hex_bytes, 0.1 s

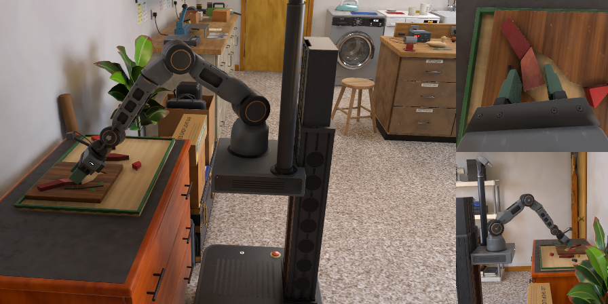R -502 700 1351, -69 71 -13, -19 0 98, 42. Base. Camera 755, 1 41 91, 100 -1 0

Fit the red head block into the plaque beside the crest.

81F8067E1800800800713800800800
